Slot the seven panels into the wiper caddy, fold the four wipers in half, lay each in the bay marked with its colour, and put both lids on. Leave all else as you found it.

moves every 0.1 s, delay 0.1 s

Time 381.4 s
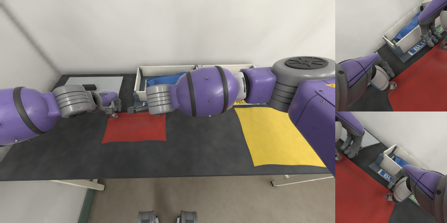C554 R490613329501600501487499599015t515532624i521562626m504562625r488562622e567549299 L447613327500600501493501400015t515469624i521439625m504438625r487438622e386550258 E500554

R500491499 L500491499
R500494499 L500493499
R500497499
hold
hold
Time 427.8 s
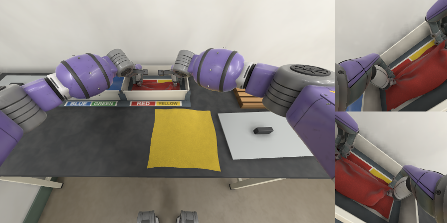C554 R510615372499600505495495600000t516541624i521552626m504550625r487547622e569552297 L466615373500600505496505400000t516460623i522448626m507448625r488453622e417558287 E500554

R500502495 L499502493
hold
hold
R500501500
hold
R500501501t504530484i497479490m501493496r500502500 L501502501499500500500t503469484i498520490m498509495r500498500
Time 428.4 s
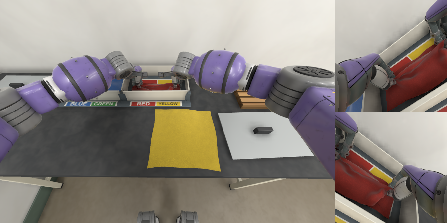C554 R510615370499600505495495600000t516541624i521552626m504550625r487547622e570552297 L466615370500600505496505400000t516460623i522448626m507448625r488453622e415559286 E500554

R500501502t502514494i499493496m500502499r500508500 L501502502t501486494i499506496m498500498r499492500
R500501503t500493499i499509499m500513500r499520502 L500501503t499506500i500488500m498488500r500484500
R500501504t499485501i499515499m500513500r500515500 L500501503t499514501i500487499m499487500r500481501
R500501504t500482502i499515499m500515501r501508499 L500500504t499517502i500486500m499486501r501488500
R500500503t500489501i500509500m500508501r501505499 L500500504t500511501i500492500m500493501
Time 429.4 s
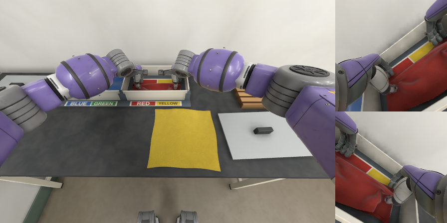C554 R510615373499600505495495600029t515524625i521567626m504567626r488568622e569552298 L466615373500600504496504400029t515476624i521433625m504433625r488433621e417558287 E500554

L500502501t500499501
Rt500502500 L500502501
Rt500502499 Lt501498500
Rt500502499 Lt501498500
Lt501498500
Rt500501500 Lt501498500
R500500501t500497500i500503500m500503500r500503500 L500501500t501502500i500497500m500497500r500497500
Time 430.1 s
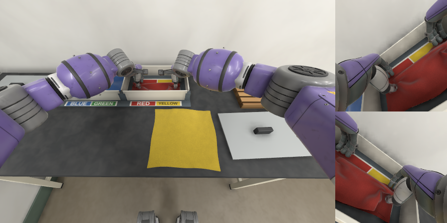C554 R510615373499600505495495600026t515526624i521567625m504567626r488568622e568552298 L466615373500600504496504400027t515475625i521433625m504433625r488433621e418558288 E500554

R500498501499500499500 L500499500500499500500
R500495500t500496501 L500496500499499500500t501503500r500497500
R500492500498501500500 L500492499498499500500t500503500
R500490498498502500500t500499500 L500490497t500501500
R500490495t500501500 L499491493499499500500
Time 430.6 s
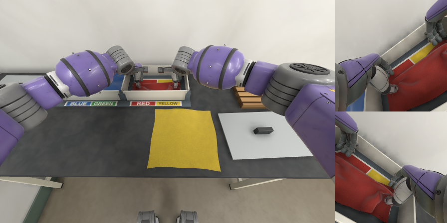C554 R510613373500600503495497600033t515522625i521570625m504570626r488571622e568551298 L466613373500600503497503400033t516477625i521430625m504430625r488429621e418558288 E500554

R500493491499501500500 L498494490499499500500
R500496488 L498496486
R500500487 L498500486
R500504488 L498504487t499500500
R500507492 L499507490
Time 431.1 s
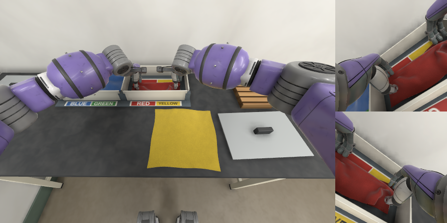C554 R511610368500600502497498600032t515523625i521570625m504570626r488571622e571550297 L465611367500600502498502400033t516477625i521430625m504430625r488429621e414557286 E500554

R499510496 L500509494
R500509498 L500509497
R500507499 L499508499
R500504499 L500506499
hold
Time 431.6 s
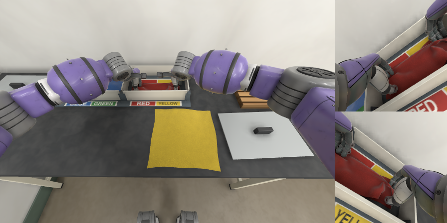C554 R510614366500600502497498600032t515523625i521570625m504570626r488571622e572552297 L465615364500600502498502400033t515477625i521430625m504430625r488429621e412559284 E500554

L500501500
hold
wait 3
R500502501 L500501500
R500503501 L500502500m500499500
R500503500
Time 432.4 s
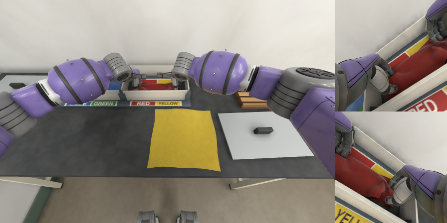C554 R510615366500600502497498600032t515523625i521570625m504570625r488571622e572553297 L465615364500600502498502400033t515477625i521430625m504430625r488429621e412559284 E500554

R500503500m500501500 L500503500
R500504500 Lt500499500i500499501
hold
R500503500m500502500 Lt501499500
L500503501m500501500
Rt501500500
Rm499501501
Lt501500499i500499499
hold
Rm500501501
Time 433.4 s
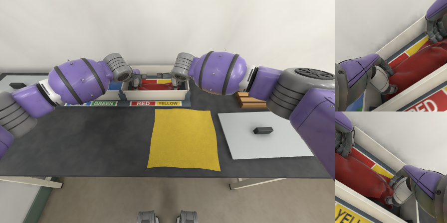C554 R510615366500600502497498600032t515523624i521570625m503570625r488571622e571553297 L465615365500600502498502400032t515477624i521430625m504430625r488429621e413559284 E500554

Rt501503500i500498500m500499501r500497500 L500503500t500498500i500502500m500503500r500502500
Rt500505500i500492500m501493501r500495500 Lt500493500i500508500m500505500r500508500
Rt500505500i500495500m500495500r500495500 Lt500490500i500509500r500510500
Rt500505500i500495500m500495500r500495500 Lt500495500i500504500m500505500r500504500
Rt500505500i500496500m500496500r500495500 Li500504500m500504500r500503500
Rt500505500 L500504500t500499500m500504500
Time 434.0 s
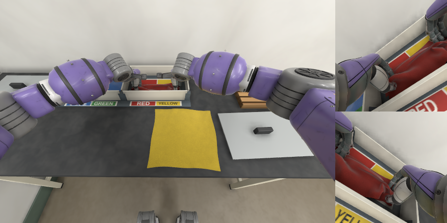C554 R510615366500600502497498600023t515527625i521565625m504565625r488566622e571553297 L465615365500600502498502400019t515470624i521437625m504435625r487437621e413560284 E500554

Rt501507498i500496499m500499500r500494500
R501504500t502521493i499488496m500495498r500494500 Lt500501500i500499500m500499500r500502500
Rt503529488i499483494m500492497 Lt501488497i500507498m500503499r500505500
Rt502520491i499487495m500494498 Lt503475491i499514495m500507497
Rt501514494i500490496r500498500 L500503500t504471487i499517493m500509496
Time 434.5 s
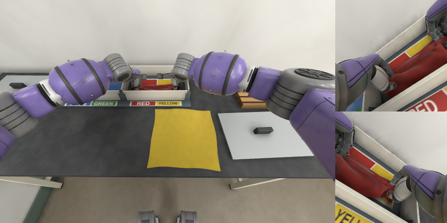C554 R510615366500600502497498600002t516541622i521557624m504558623r488557622e571553297 L465615365500600502498502400012t515467623i521441624m504439624r487441621e413560284 E500554

R500503500t501510496i500492497m501497499 Lt503480491i499513495m500506498r500502500
Rt500506498i500494498m501498500 Lt502485494i500511496m500504499r500502500
Rt500503499i500496499m500499500r500499500 L499503500t502489496i500509497m500503500
Rt499500501i500498500m500500501 Lt501494498i500507498m500502500r500502500
Rt499499501i500499500 Lt501497499i500505499m500501500r500502500
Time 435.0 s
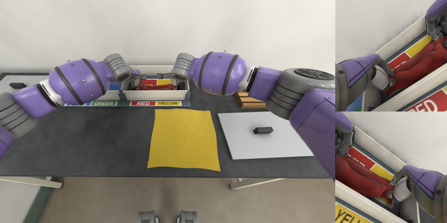C554 R510615366500600502497498600002t516540622i521557624m504558624r488555622e571553297 L465615365500600502498502400000t515458621i521444624m504444623r488445621e413560284 E500554

R501504500t499498501r500499499 L500504500t500499501i500503500m500500501
Rr500498499 Lt500501501i500502500
Rt499498500 Lt500502501i500501500r500501500
Rm500501501r500499500 Lr500502500
Rt499498501i500501501 Lt500502501
R500503499t499498501
Lt500502501i500500501
hold
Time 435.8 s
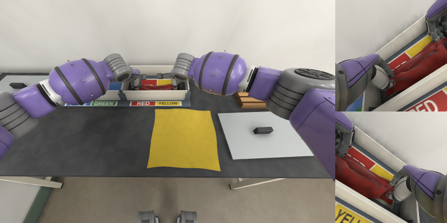C554 R510615366500600502497498600006t515536624i521557625m504558624r488553621e571553297 L465615365500600502498502400002t515462623i521445625m504444624r488449621e413560284 E500554

Rt500502499i500498499m500500501 L500504499499500500500t500499500i500501500m500501501
R501504500498500500500t501513496i500492497m500496499 L500504499498500500500t502487495i499507497m500504499r500501500
R501504501497500500500t503525489i499485494m500493497 L500504500497500500500t503475489i499515494m501508497
R500503501497500499500t504532483i499481491m500491496 L500503500497500500500t505467482i498520490m501510495
R500503500497500499500r500499500 L500503500497500500500
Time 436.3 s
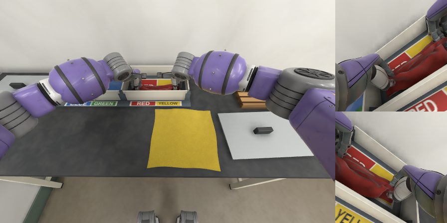C554 R510615366500600500497500600002t516539623i521555625m504556624r488553621e571553297 L465615365500600500498500400000t515460623i522447625m504446624r488450621e413559285 E500554

Lt505468483r500501500
Rt506531483 Lm500510496
R501503500499500500500t506532483i503480491m501491496 L500503500499500501500
Rr500499500 Lt505468483r500501500
R501503500m501490496r500498500 Li496520490
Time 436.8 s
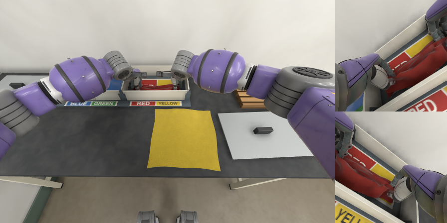C554 R510615366501600498497502600001t514540623i518556624m504556624r488553622e570553297 L465615365500600498498498400000t515459623i523447625m504447624r488451621e414559285 E500554

hold
Ri496481491 Li496521490m501510495
R500502500 L499502501r500501500
R501500501500500500500i497480491 L499500501500500500500
R501496501501501501500 L499496501502500500500t505467482
R501491502503501501500 L499491502503501500500
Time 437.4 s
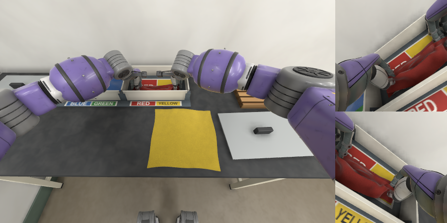C554 R510615366501600498497502600001t515540623i519556625m504556624r488551622e570553297 L465615365500600498498498400000t515459623i523447625m505447625r488452621e414559285 E500554

R501487502m501490496 L500488503503501500500
R500485503503500500500i500479490 L500485505503500500500m500511495
R500486505t505533483 L500486506
R500486506r500499500 L500486507
R500486507m500489495 L501486507i497522490
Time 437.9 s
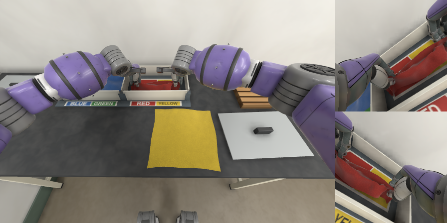C554 R510609367500600502498498600001t516540623i522555625m504556625r488551622e572551297 L465609366500600503498503400000t515459623i523447625m505448625r488452621e413557285 E500554

R500487506 L500487507
R500489505i497479490 L500489506i497522489r500501500
R500492504 L500493504t505466482i498523489
R500496503r500499500 L500496503
R500499501t505533482i499478490m502489495
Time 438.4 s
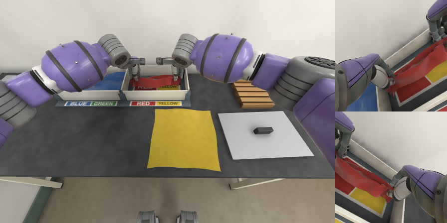C554 R510603370500600502497498600001t515540623i520556625m503556625r487551622e571548298 L465603370500600502498502400000t515459623i522447626m504448625r488453621e414555287 E500554

Lt505466481m500511494
hold
Rt504534482
hold
Lt506466481
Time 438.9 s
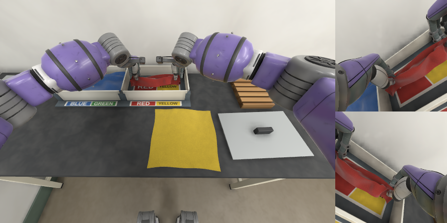C554 R510603371500600502497498600001t516540623i521555625m504556625r487550622e571548298 L465603370500600502498502400000t514459623i522447626m502449625r488453621e414554287 E500554

Rm500488495r500499499 Lm503510495
hold
Ri498477489
Rr500499500
Rt505535481
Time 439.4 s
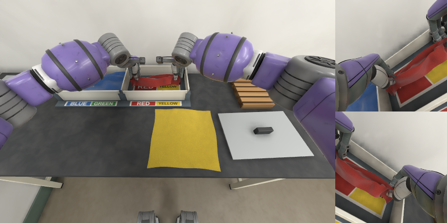C554 R510603371500600502497498600001t515540624i521555625m503555625r487550622e571548298 L465603370500600502498502400000t515459623i522447626m505448625r488453621e414554287 E500554

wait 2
R500496500 L500496500
R500492499 L500491499
R499486499500499500500e503490501 L499485499500501499500
R498482498 L499482498
R498475497501498500500 L498476498500501500500e495488501
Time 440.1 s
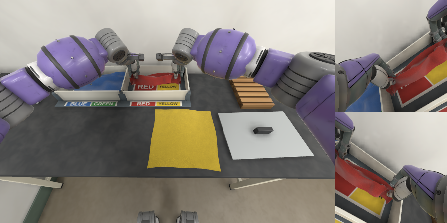C554 R510600370500600502497498600001t515540624i521555625m503555625r487550622e571546298 L465600370500600502498502400000t515459623i522447626m505448625r488453621e413553287 E500554

R497473495 L497473497e493485500
R494475492 L494475493500501500500
R489481487500499500500 L490480488
R484489482 L485488483
R481494479 L481494479
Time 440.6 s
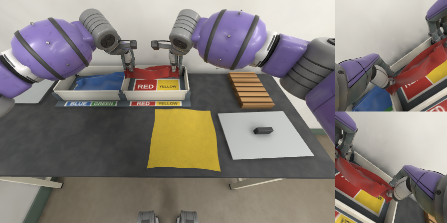C554 R507587366500600504495496600001t515540624i521555625m503555625r487550622e573540299 L461587366500600503496503400000t515459623i522447626m505448625r488453621e409548286 E500554

R479498476 L478499476
R477500475e492499502 L477500475
R476500474e490499503 L477500474
R477500474e489499503 L477500474
R478500475 L478501475
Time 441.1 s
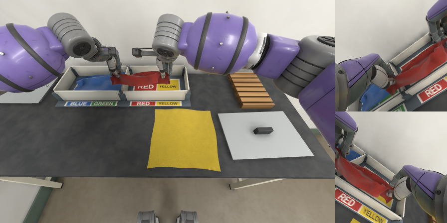C554 R496586353500600504495496600001t515540624i521555625m503555625r487550622e569540300 L450586353500600503496503400000t515459623i522447626m505448625r488453621e397546275 E500554

R479500476 L479500476
R482501480 L482500480
R486500484 L485500484
R489500488 L489500488
R493500492 L493500492
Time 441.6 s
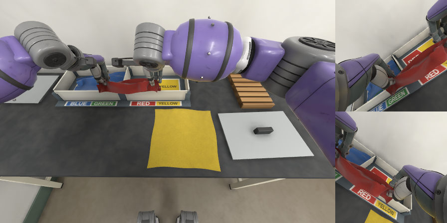C554 R486586343500600504495496600001t515540624i521555625m503555625r487550622e563541301 L441586343500600503496503400000t515459623i522447626m505448625r488453621e387544263 E500554

R496500496 L496500496
hold
hold
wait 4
R499501498 L499501498
R496502496 L496502496
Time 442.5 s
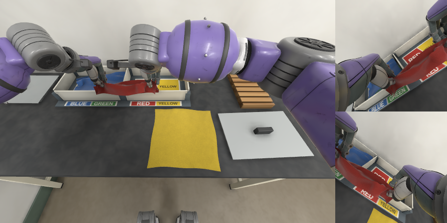C554 R485586341500600503494497600001t515540624i521555625m503555625r487550622e561541301 L439586341500600503496503400000t515459623i522447626m505448625r488453621e386544261 E500554

R493503493 L493502494
R490503491 L490503492
R487504489 L488504489
R485504487 L486505486
R484504486e487500501 L484505485
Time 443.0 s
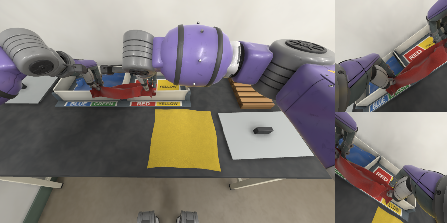C554 R481588337500600503494497600001t515540624i521555625m503555625r487550622e558542302 L436588337500600503496503400000t515459623i522447626m505448625r488453621e383543256 E500554

R483505484 L483505484
R483505484 L483505485
R484507485499499500500 L484506485500501500500
R486508487 L486508487
R488511489 L488512489
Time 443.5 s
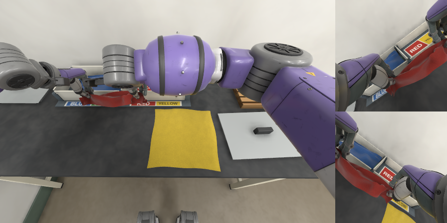C554 R473590330500600503494497600001t515540624i521555625m503555625r487550622e550544302 L428590331500600503496503400000t515459623i522447626m505448625r488453621e379539245 E500554

R490515491 L491515492
R493518494 L493518494
R496521496 L496520496
R498522498e498509498 L497523497
R499523498e498509498 L498523498
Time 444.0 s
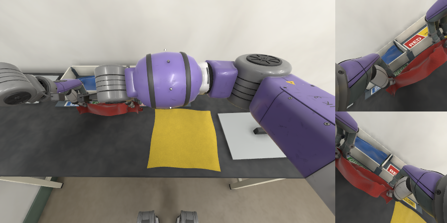C554 R468598325500600503494497600001t515540624i521555625m503555625r487550622e546549301 L423598326500600503495503400000t515459623i522447626m505448625r488453621e377538240 E500554

R499523499e498510497 L498523499
R499523499e498512496 L499523499
R499521500e499511496 L500522499
R500519500e499509497 L500519500
R500515500499500501500 L500514500
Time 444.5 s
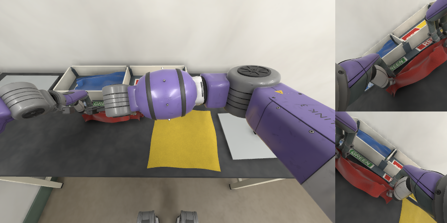C554 R468609325500600503494497600001t515540624i521555625m503555625r487550622e545554299 L422609325500600503495503400000t515459623i522447626m505448625r488453621e378541241 E500554

R500512500 L500511500
R500508500 L500508500
hold
hold
L500503500499500500500
